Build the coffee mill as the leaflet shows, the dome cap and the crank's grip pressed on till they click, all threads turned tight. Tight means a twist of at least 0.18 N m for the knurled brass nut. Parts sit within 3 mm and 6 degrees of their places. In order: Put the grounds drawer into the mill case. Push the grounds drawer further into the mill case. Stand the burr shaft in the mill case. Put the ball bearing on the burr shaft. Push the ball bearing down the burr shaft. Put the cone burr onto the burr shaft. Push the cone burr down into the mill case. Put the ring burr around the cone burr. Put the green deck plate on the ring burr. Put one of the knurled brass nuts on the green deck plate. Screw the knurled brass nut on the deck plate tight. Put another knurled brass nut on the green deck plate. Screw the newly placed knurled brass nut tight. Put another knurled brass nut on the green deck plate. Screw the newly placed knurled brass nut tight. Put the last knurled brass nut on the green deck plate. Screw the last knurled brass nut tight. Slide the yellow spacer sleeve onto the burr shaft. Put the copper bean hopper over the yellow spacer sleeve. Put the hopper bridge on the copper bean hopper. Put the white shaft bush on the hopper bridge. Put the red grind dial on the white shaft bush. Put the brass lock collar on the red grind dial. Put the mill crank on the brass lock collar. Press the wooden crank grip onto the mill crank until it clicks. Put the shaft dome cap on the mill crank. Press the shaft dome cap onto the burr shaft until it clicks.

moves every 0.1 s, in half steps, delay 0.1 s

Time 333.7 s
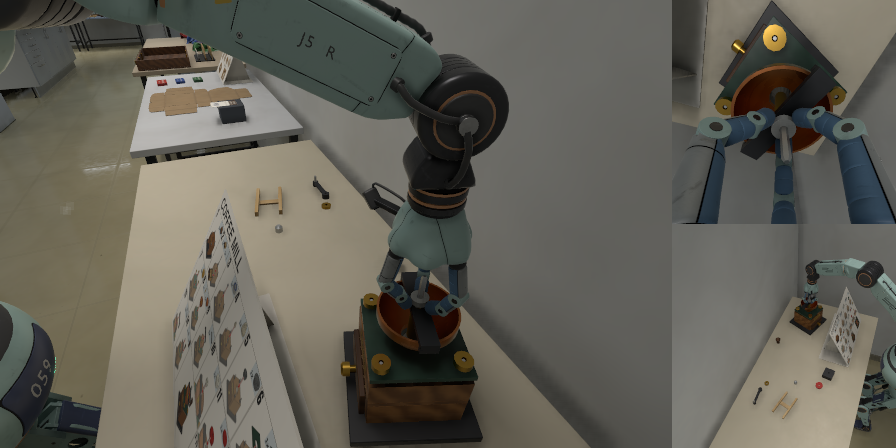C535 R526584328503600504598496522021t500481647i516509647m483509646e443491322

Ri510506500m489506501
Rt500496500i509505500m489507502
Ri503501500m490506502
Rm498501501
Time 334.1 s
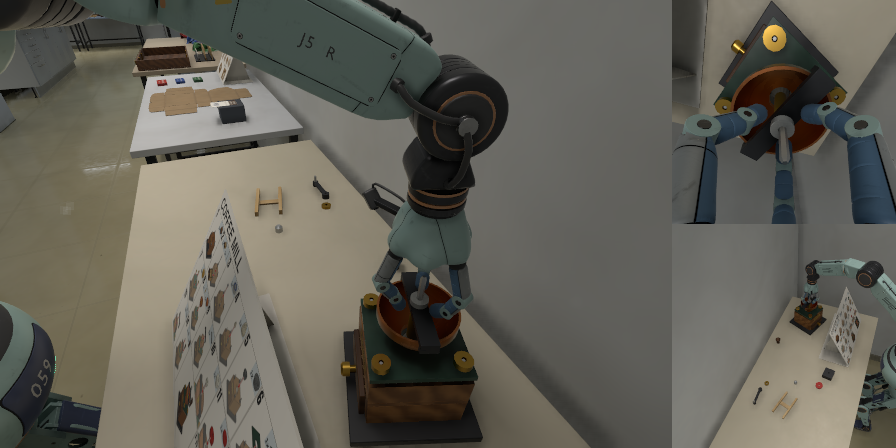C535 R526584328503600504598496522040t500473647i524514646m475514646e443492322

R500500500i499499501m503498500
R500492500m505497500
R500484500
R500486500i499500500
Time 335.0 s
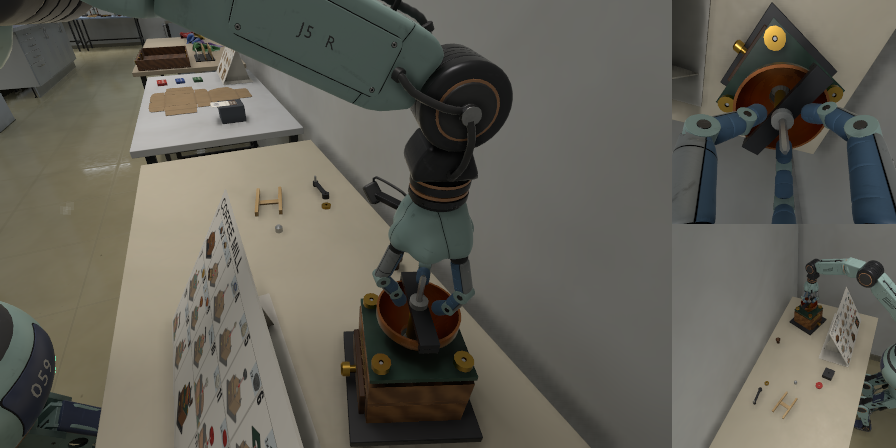C535 R526582328502600504598497522039t500472647i524514647m476514647e442491322

Rt500468504i530517504m470517504
Rt500455500i540523500m460523500
Rt500465497i534519496m466520496
Rt500478495m480512495
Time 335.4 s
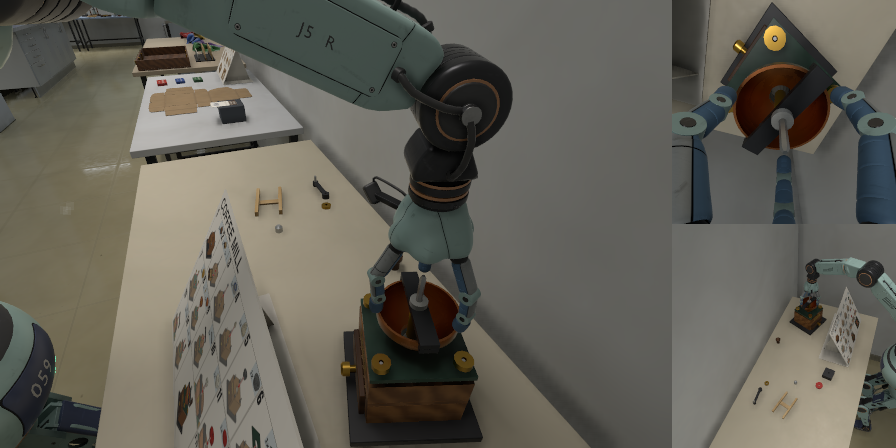C535 R526582328502600504598497522117t500433651i557533651m443533651e442491322

Rt500491497
Ri503502498
hold
hold
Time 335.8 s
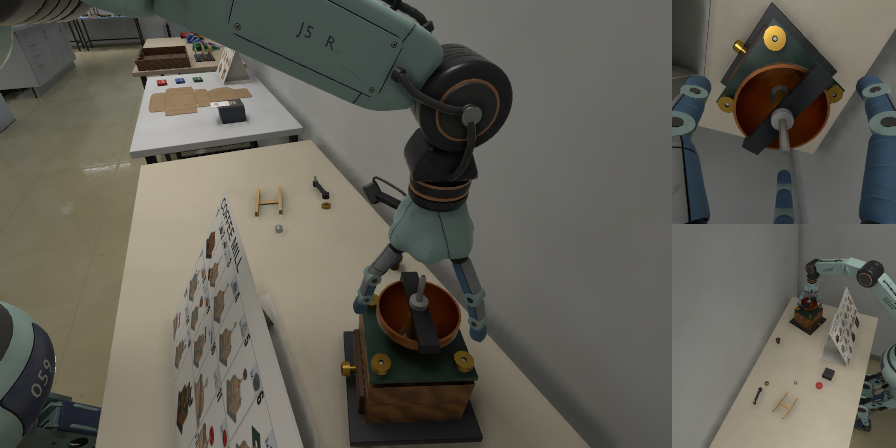C535 R526582328502600504598497522142t500418647i570540647m430541647e442491322

R501480510
R499462525
R491464555498498501500
R480476583498496501500t500505500i494497500m505497499
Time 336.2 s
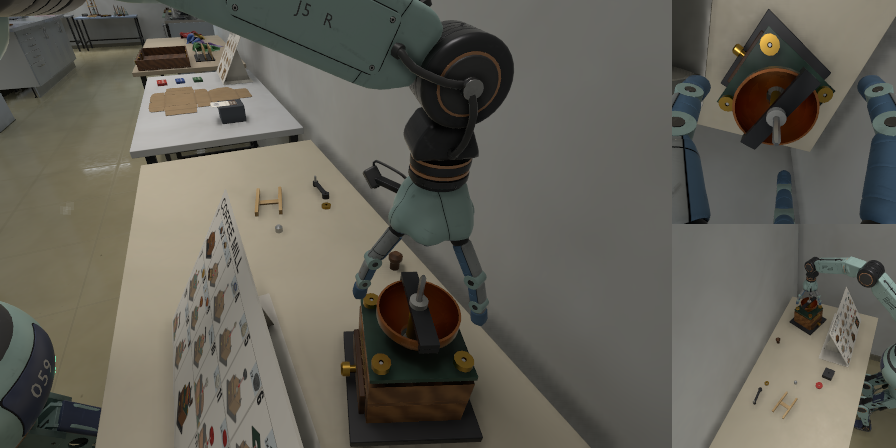C535 R526577332503600504598497522142t500418647i571541646m429541647e441490323

R466490597498496501500t500512500i489494500m510494499
R451502596498496501500t500512500i490494500
R439514593501496502500t500509500i490494500m509494500
R434520588501494502500t500506500i490494500m510494500
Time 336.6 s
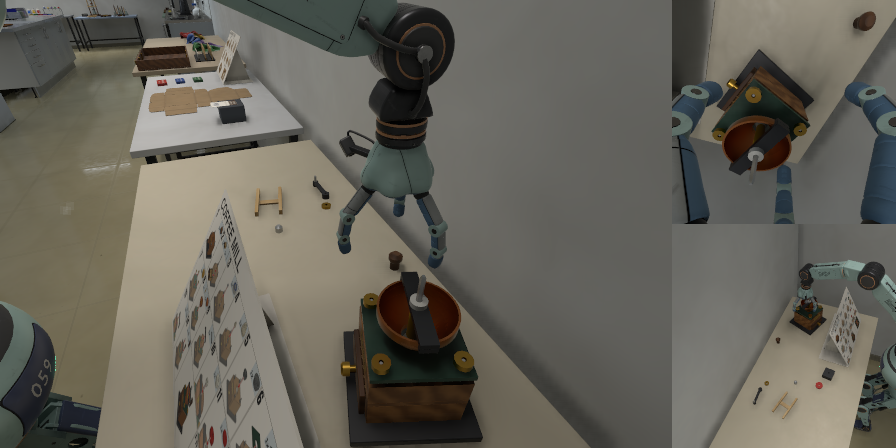C535 R517575352502600503597497525123t500430647i560535647m439535646e437485332

R432526580500494500500t500505500i490494500m511494500
R424530576500494500500t500505500i490494500m510494500
R423530570499494502500t500507500i490494500m511494500
R422532568499494502500t500508500i490494500m511494500
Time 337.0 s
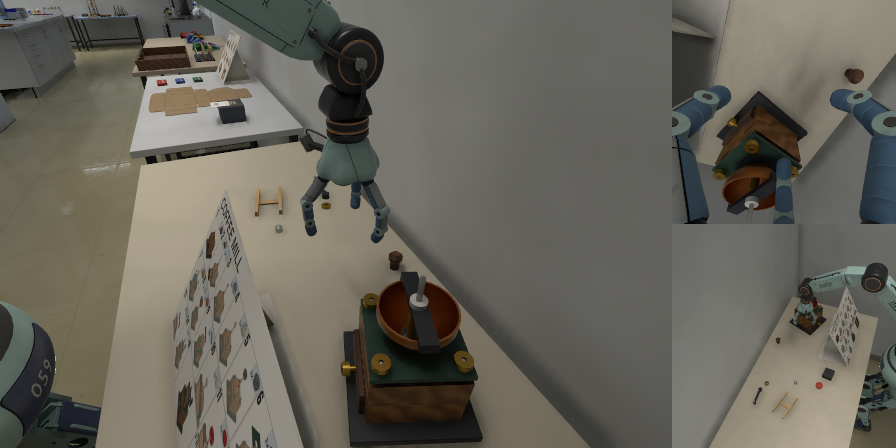C535 R502581370502600502596497529100t500437647i548528647m452528647e429479340

R419536567500494500500t500509500i490494497m510494498
R416538564500494500500t500509500i490494493m510494493
R417538559499494502500t500509499i490494489m510494489
R419540557499494502500t500508499i495497494m505497494
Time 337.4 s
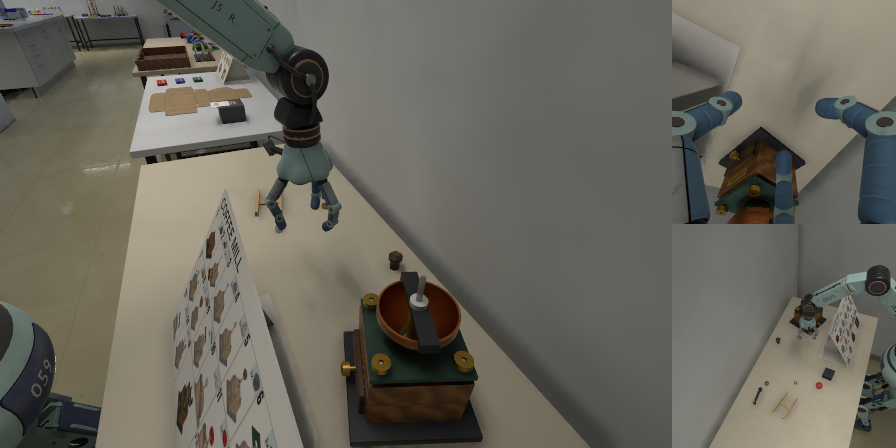C535 R483589384502600501594498534071t500449647i534520642m465520642e422476346

R418542555501494502500t500512493i496498494m504498494
R416544554501494502500t500512490
R413546552499494502500t500510491i498499497m502499497
R413548552498494501500t500504495
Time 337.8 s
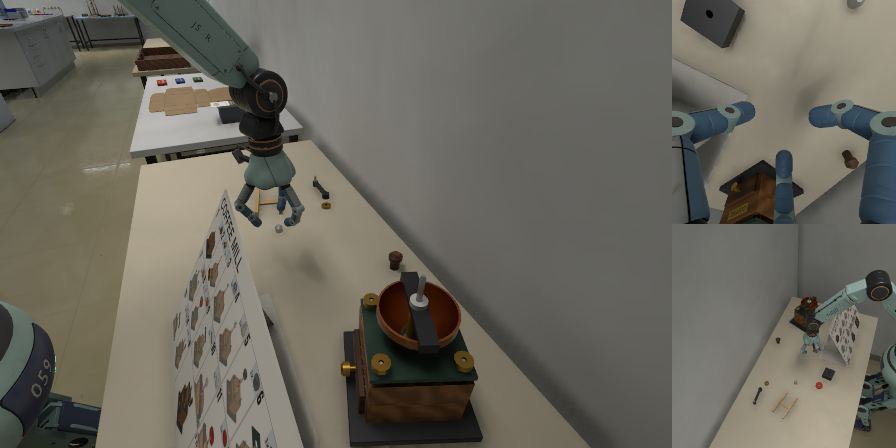C535 R465599396501600500593499538053t500463639i529517634m471517635e418475353

R414552550500494500500t500502497
R415554545501494502500t500502499i499500500m501499500
R419556542t500501502i496498498m504497498
R422560541501496502500t500499502i501500500m500500499
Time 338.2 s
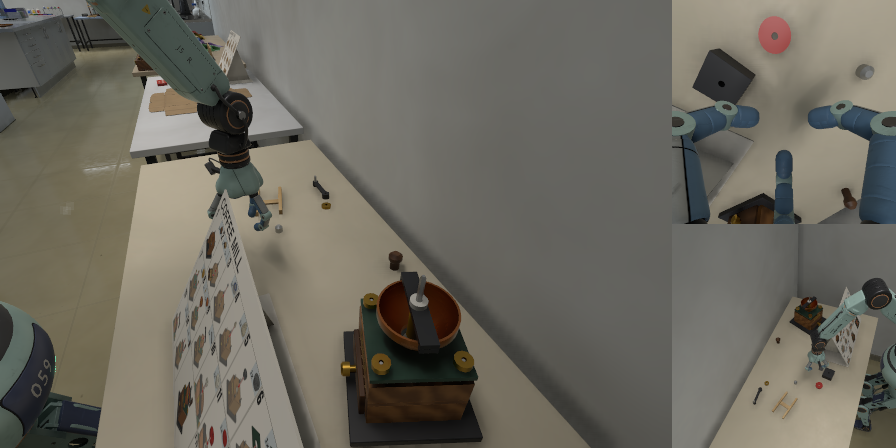C535 R447610406500600499591500542049t500467635i528516634m472516634e414478363

R431562535t500500499i500499500m500500499
R444562529500496500500t500501497i502501501m498501501
R463552517m499501501
R483536507
